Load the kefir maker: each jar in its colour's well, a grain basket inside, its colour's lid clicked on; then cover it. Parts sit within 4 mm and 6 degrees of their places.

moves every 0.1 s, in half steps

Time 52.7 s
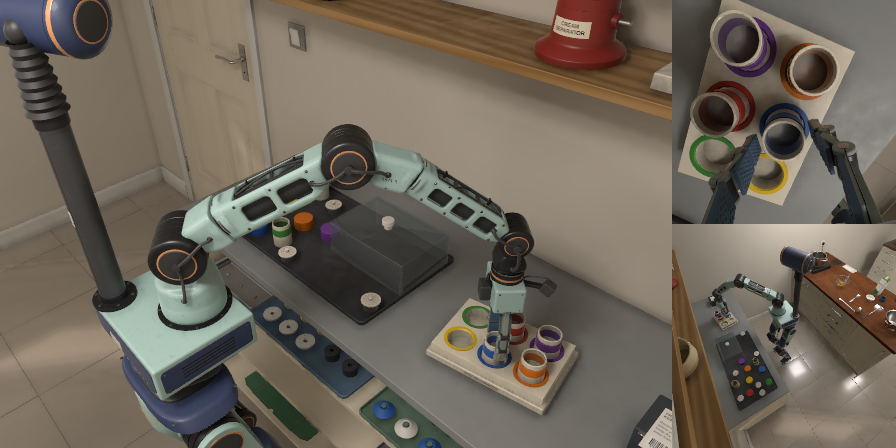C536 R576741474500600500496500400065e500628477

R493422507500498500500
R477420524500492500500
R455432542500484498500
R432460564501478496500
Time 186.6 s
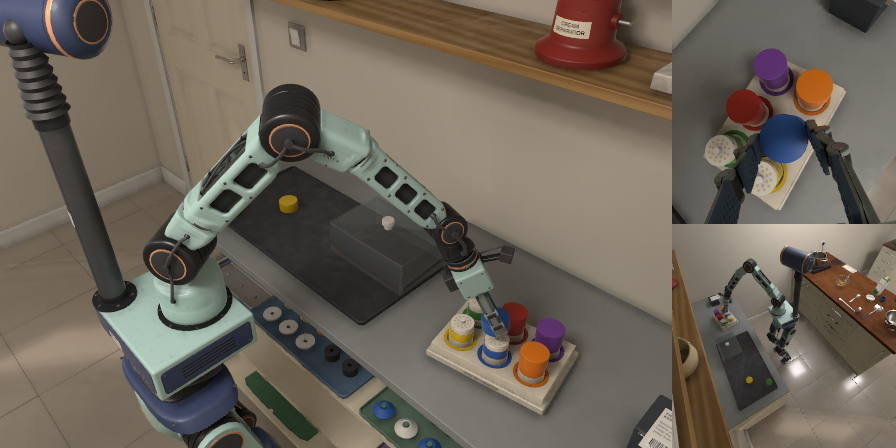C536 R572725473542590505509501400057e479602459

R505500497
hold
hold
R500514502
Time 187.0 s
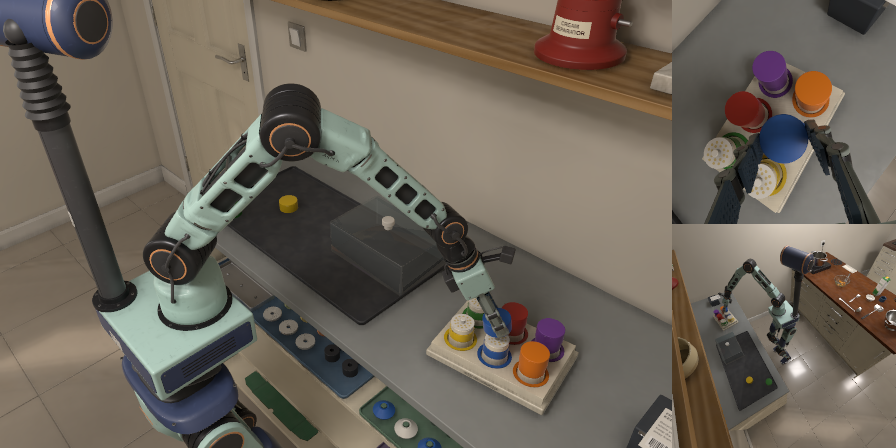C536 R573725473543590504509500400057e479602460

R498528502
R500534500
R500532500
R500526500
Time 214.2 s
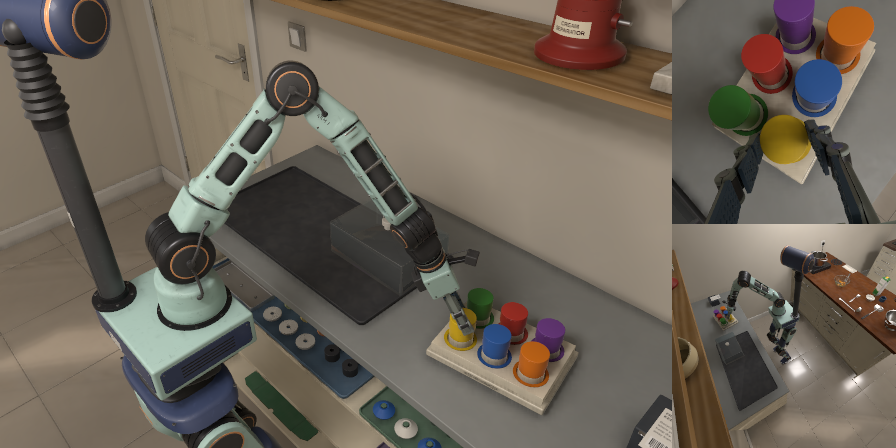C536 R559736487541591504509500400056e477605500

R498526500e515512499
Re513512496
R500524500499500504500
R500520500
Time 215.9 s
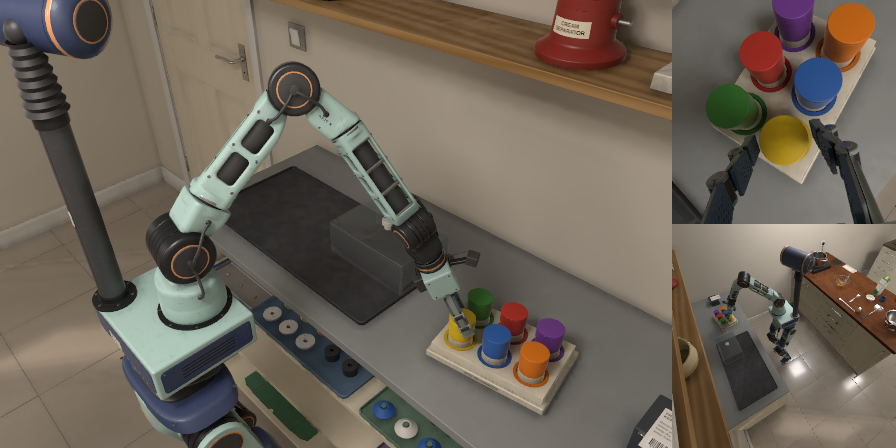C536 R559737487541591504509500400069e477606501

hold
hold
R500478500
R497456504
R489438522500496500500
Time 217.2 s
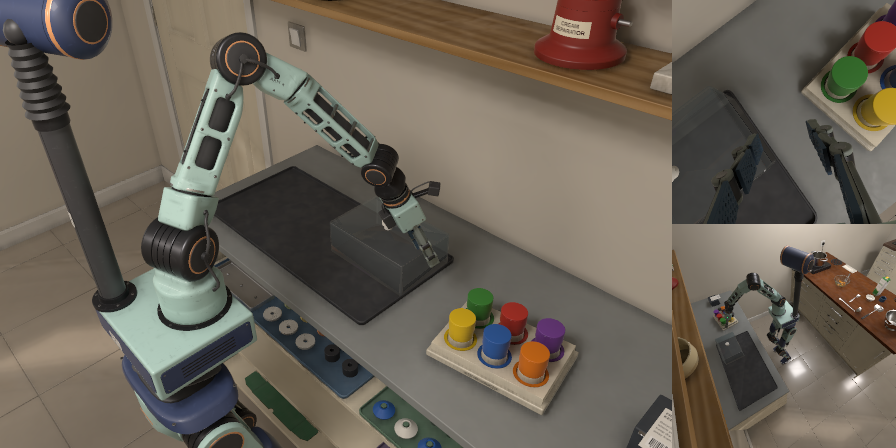C536 R542720529538591514534500406058e451597516

R452490617500480500500e457504532
R452490617500480500500
R453490613502480500496
R456490609502480500500
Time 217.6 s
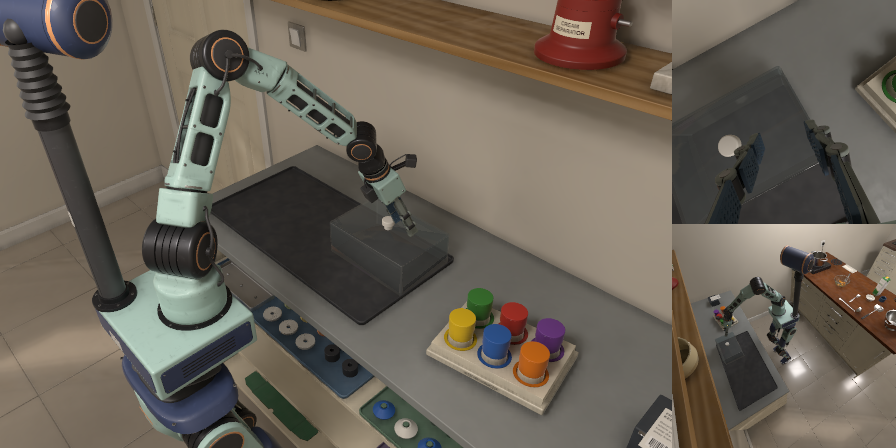C536 R532718555536591519548500412053e441599524

R460492598500482500500
R468494577500486500500
R478496551502490500500e493504507
R489498522e502498498
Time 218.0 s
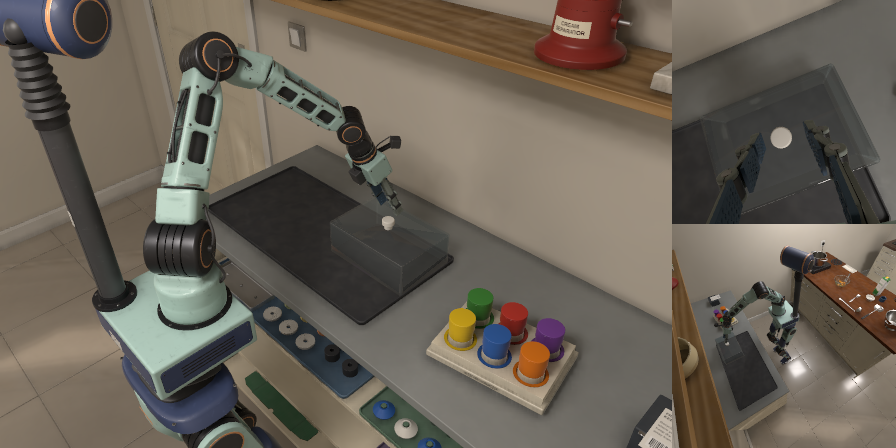C536 R525717572534591523557499418053e435601529

R498498508e503498496
hold
hold
R502518500
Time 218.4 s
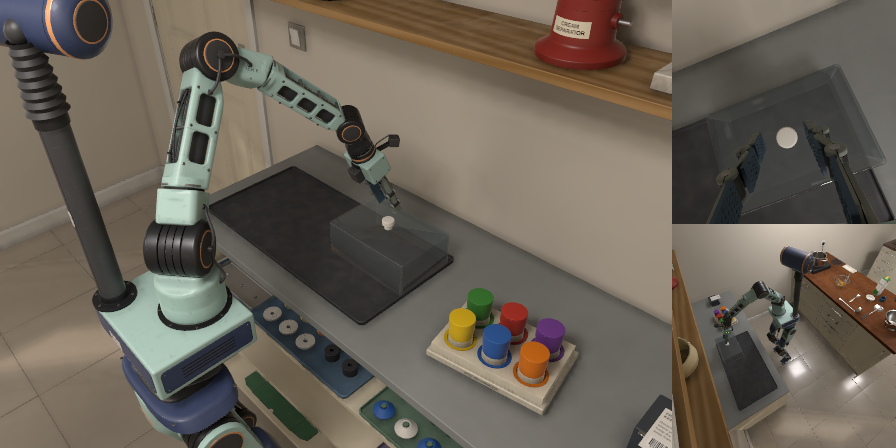C536 R525717573534591523557500418053e435601529

R502536502
R501548504
R500552502
R500546500
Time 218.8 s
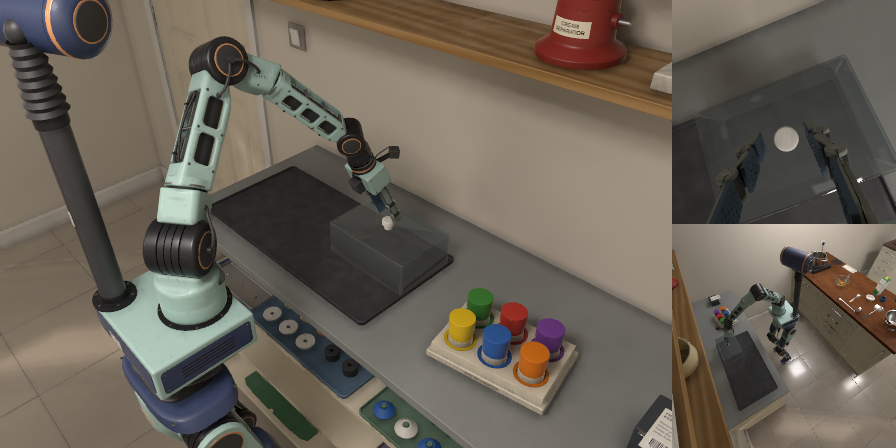C536 R525726574533591523557500418053e440605532

R500534500
R500518500
hold
R500500500
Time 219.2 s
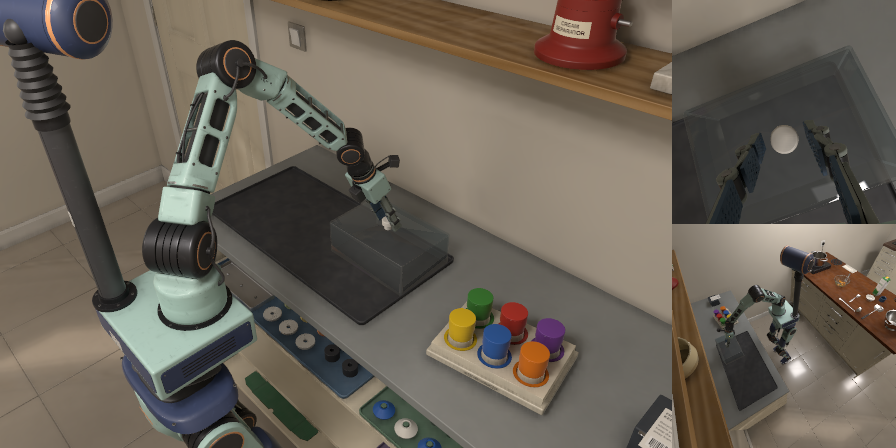C536 R525731574534591523558500418053e442607533

R500500500500500500470
hold
hold
hold
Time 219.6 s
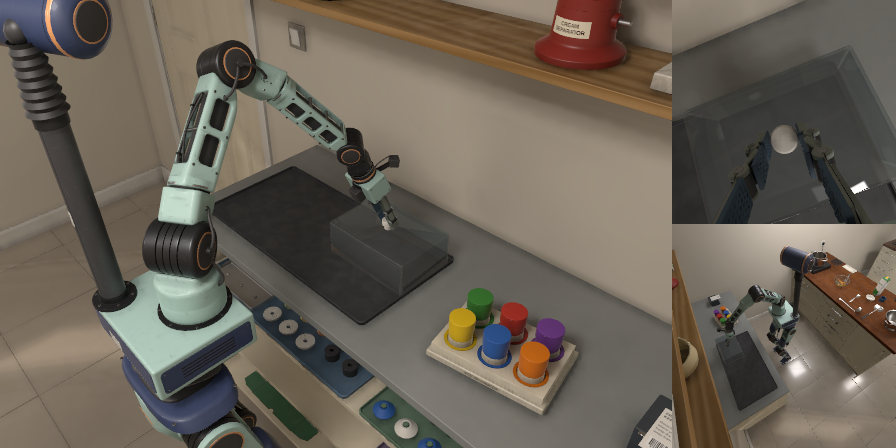C536 R525731574534591523558500418033e442607533

hold
hold
hold
hold
R500478498
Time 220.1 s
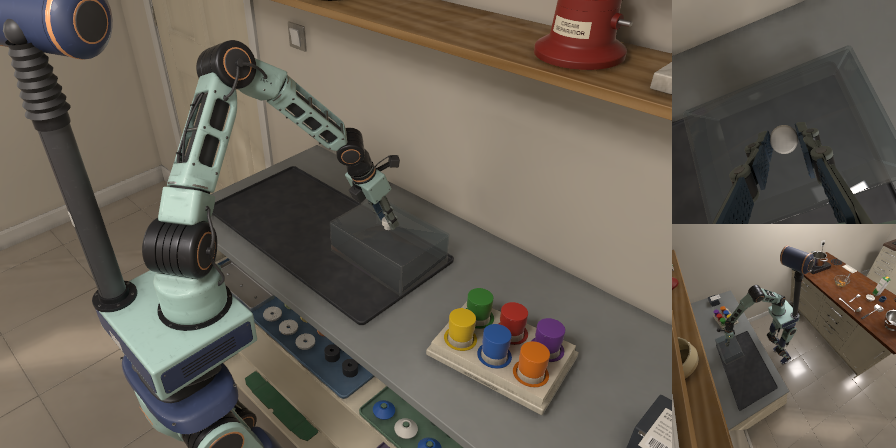C536 R525731574533591523557500418033e442607533

R503454495e485480485
R515428478500498500500
R529416457
R542414435500496500500
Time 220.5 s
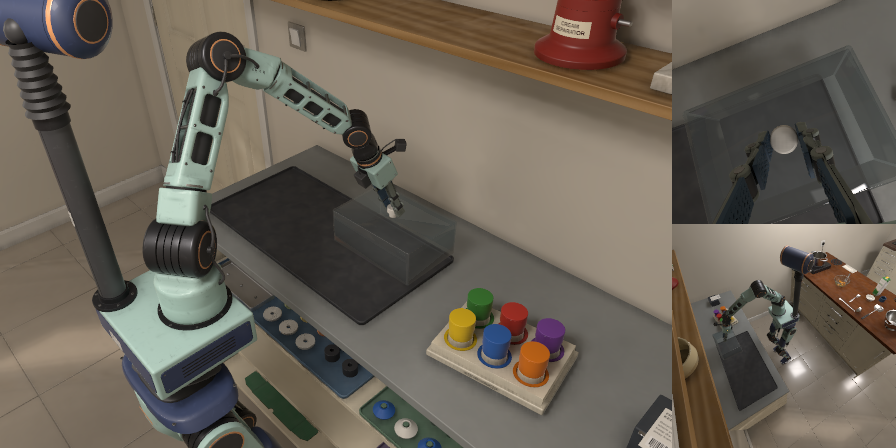C536 R528718569533592523558500419033e439601528

R551422420
R559434410500496498500e526468440
R562444406500496498500e532474441
R562452402500496500500
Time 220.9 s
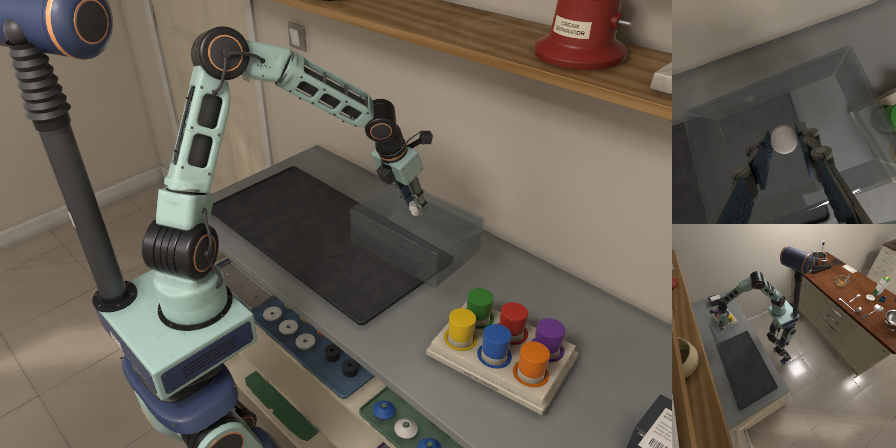C536 R540703550532591525561500421033e444594515

R563458400500496500500
R563468398500496498500
R566478397500496498500
R565490399
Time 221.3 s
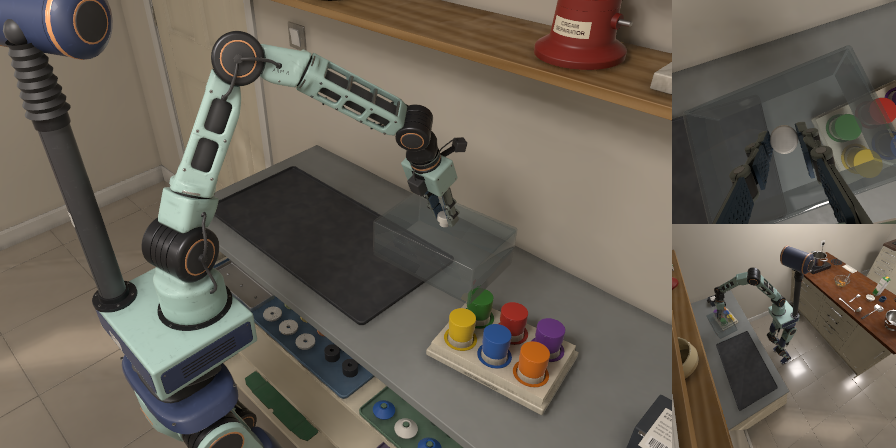C536 R554696527530592527565501424033e453593507

R568498395498498498500
R566504397498496498500e564520466
R566508395500496498500
R566508395500496498500
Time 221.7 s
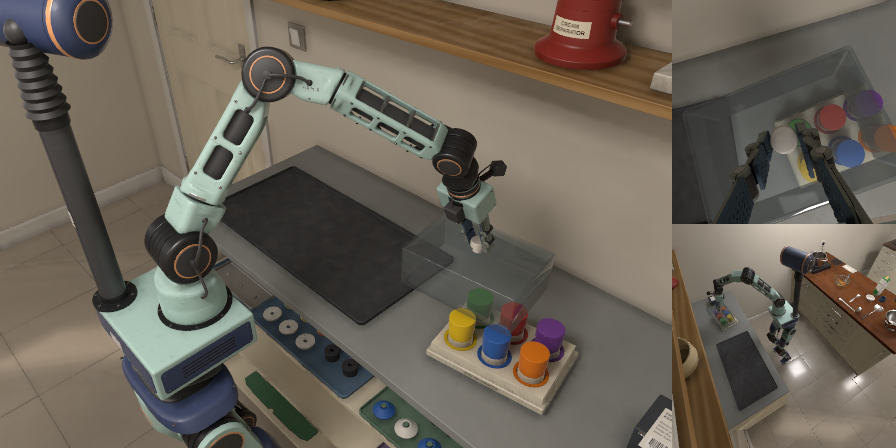C536 R570697501529592528568501426033e468598500

R564508396498496498500
R558518404498498498500
R551534418500498498500
R530554453
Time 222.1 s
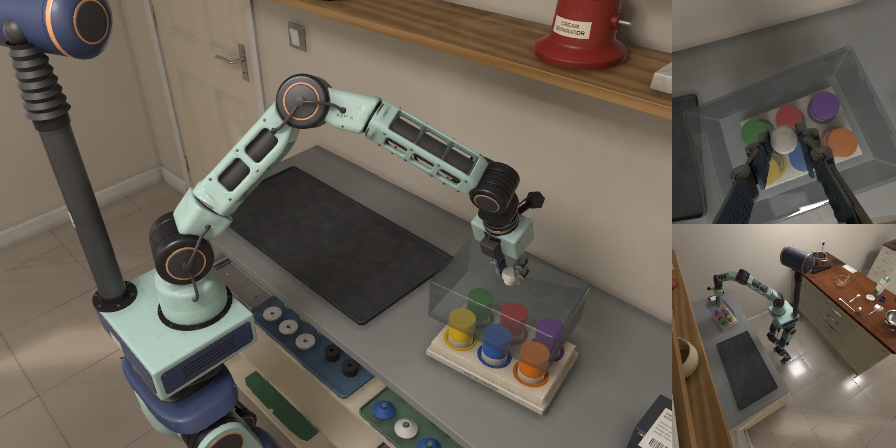C536 R582704481528591529570501429033e483608491

R511568484
R500562500
R498548502
R498524500
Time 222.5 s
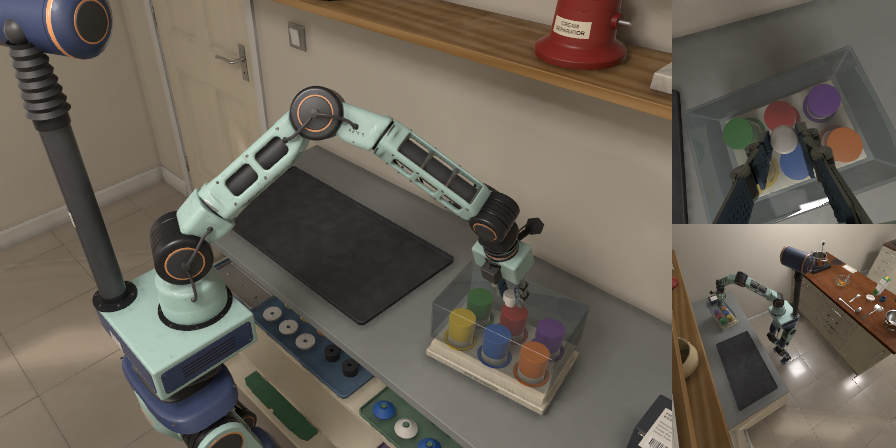C536 R582716481529591528570500428033e488613490

hold
hold
hold
R500510502
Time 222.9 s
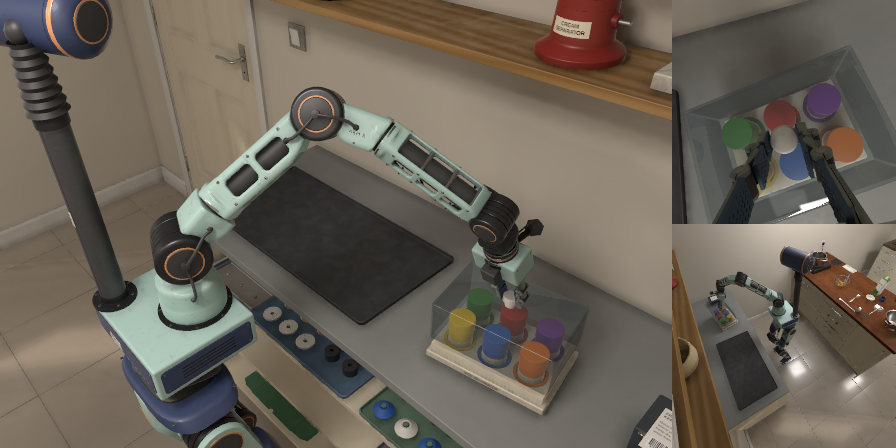C536 R582717481529591528570500428033e489614491

R500520502
R500524502
R498522500e507506493
R498522498e507506493
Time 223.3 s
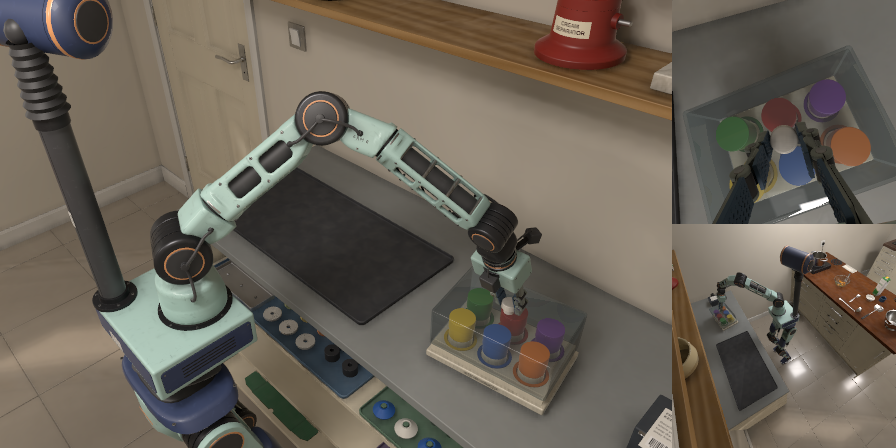C536 R582722481529591528570500428033e490615490

R498520498e509508496
R500520500e509510498
R500518500
R498510500
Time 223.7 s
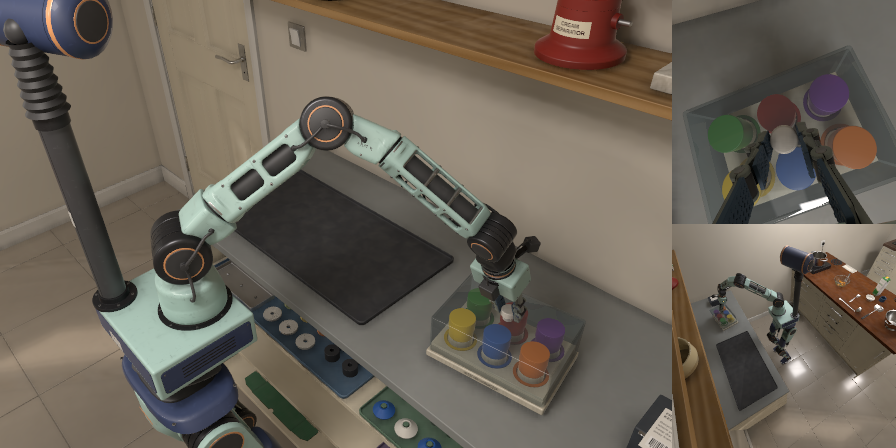C536 R583727481529591528570500428033e492618490

hold
hold
hold
R500502502500500502515
hold
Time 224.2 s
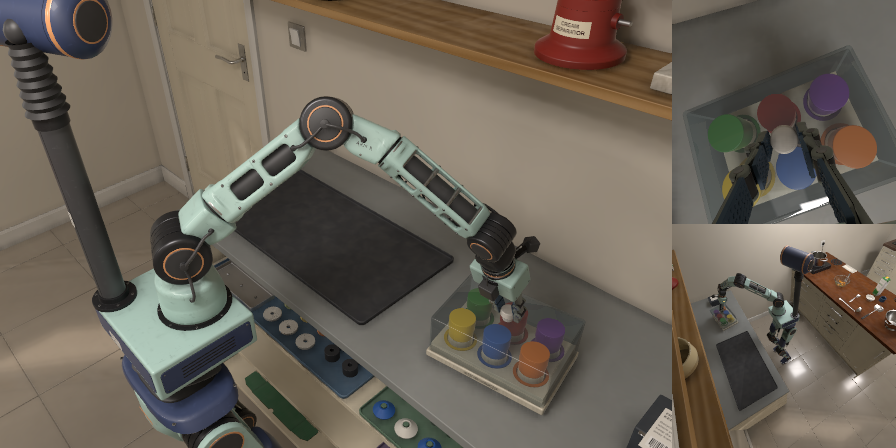C536 R582727481529592528570500428037e492618490

hold
hold
hold
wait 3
R500478500
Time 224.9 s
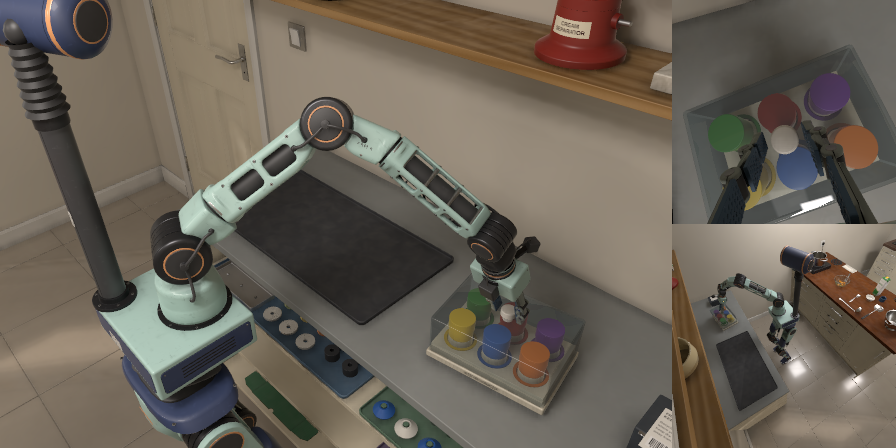C536 R582727481528592528570500428048e492618490

R496452497
R488432487
R478424477
R468426467
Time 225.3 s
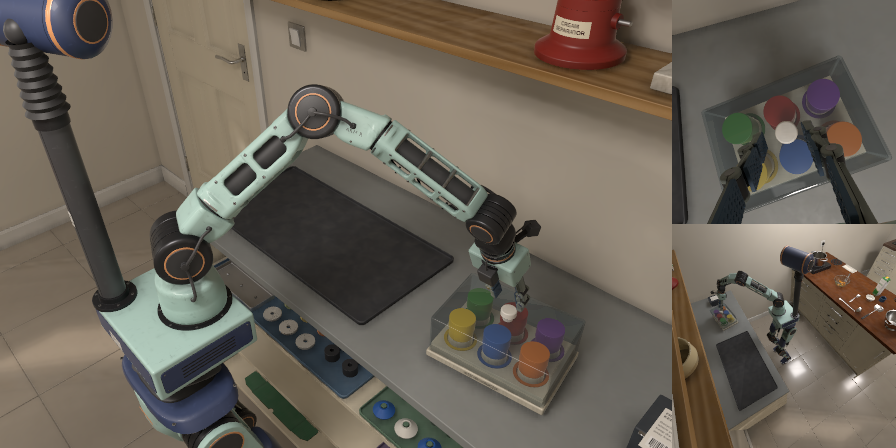C536 R580714479529592528570500428048e487611490

R459432459
R454438454500498500500
R454440454
R461452462
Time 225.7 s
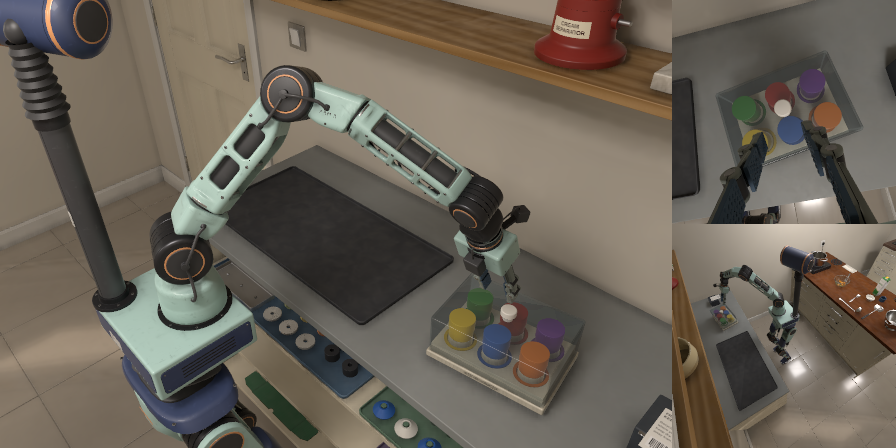C536 R570699469529591528570500429048e477601486

R473466472
R487484485
R497494495
hold
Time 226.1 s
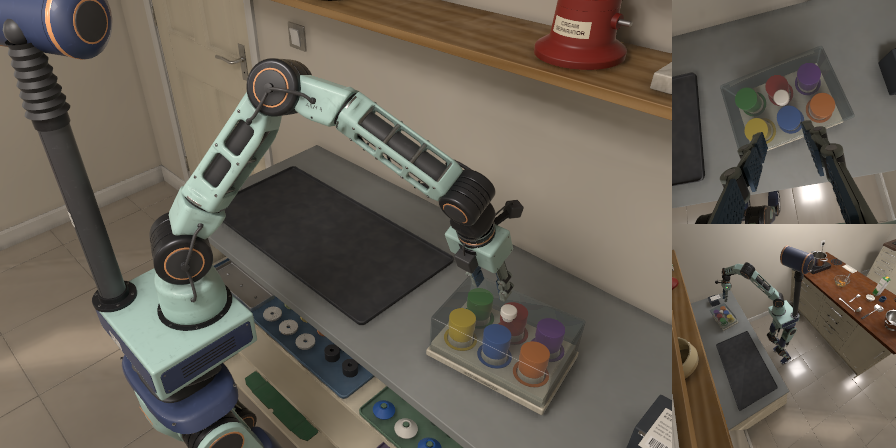C536 R566694465529591528570500429048e474598484

hold
hold
hold
hold
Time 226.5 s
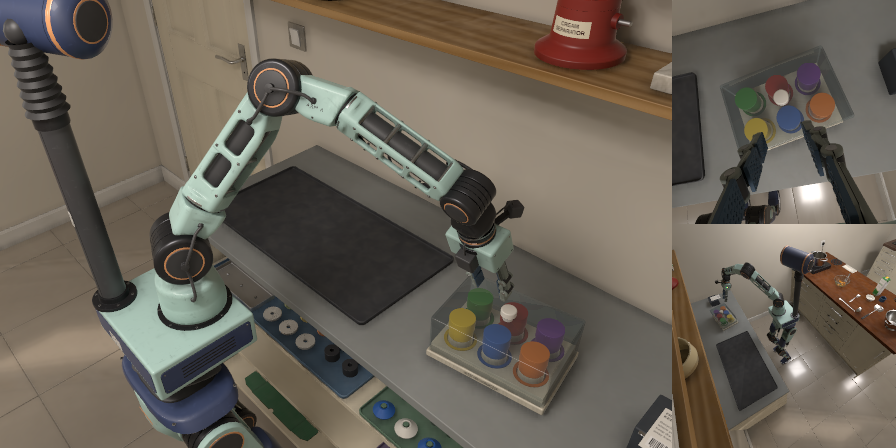C536 R566694465529592528570500429048e474598484

hold
hold
hold
hold
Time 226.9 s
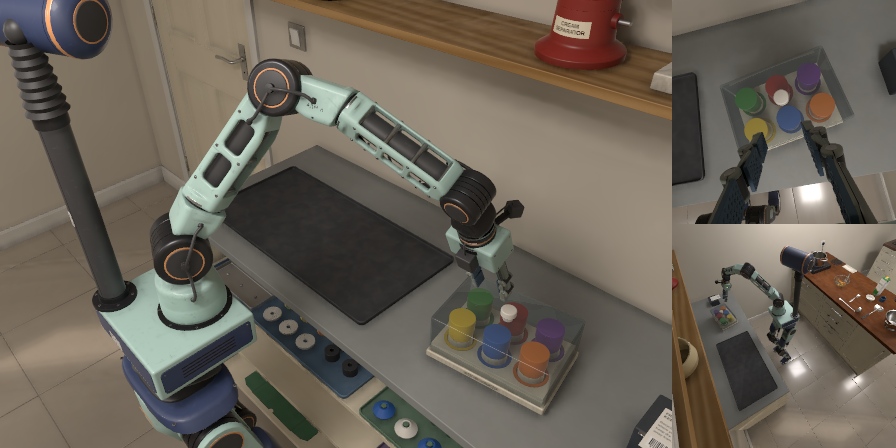C536 R566694465529592528570500429048e474598484

done
